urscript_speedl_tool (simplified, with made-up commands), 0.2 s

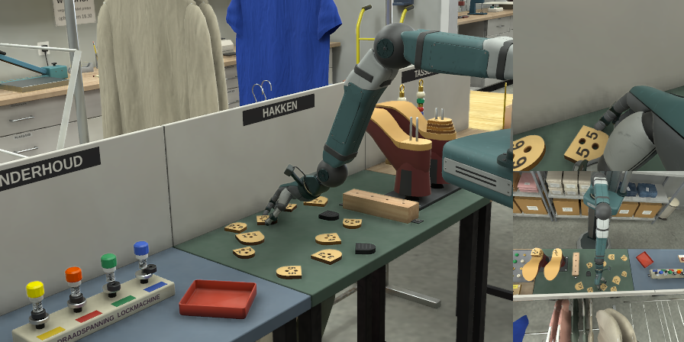R 5 625 1740, -66 74 -7, -11 0 99, 31, tips 15 13 124, 15 75 126, 7 44 69. Base. Camera 1440, -1 28 96, 100 4 0

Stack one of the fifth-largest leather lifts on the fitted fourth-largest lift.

speedl(in_tool([0.030, -0.001, -0.029, -0.04, 0.16, 0.08]), a=5)
rq_move(164)
set_thumb([0.000, -0.026, 0.000])
set_index([-0.001, 0.026, 0.002])
set_middle([0.000, 0.000, 0.000])
set_base([0.000, 0.000, 0.00])
